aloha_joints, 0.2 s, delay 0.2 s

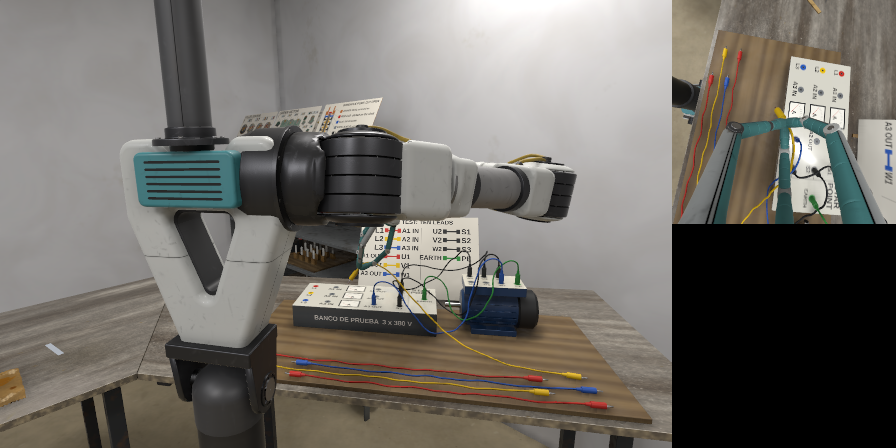R joints 79 48 -78 107 97 -73 76, 573 -89 1118, 1 44 -90, 95 -29 -14, 0, tips 0 -1 199, 3 5 201, -5 4 201. Torso joints 524. Base. Camera -462 -307 1461, 94 26 -21, 26 -97 -3
[1.376, 0.831, -1.362, 1.874, 1.694, -1.280, 1.332, 0.00, 0.000, -0.001, 0.199, 0.003, 0.005, 0.201, -0.005, 0.004, 0.201, 0.524, 0.000, 0.000, 0.000]

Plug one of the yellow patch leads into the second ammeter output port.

[1.432, 0.838, -1.391, 1.884, 1.588, -1.298, 1.043, 0.35, 0.000, 0.030, 0.184, -0.036, -0.021, 0.176, 0.035, -0.020, 0.176, 0.523, 0.000, 0.000, 0.000]
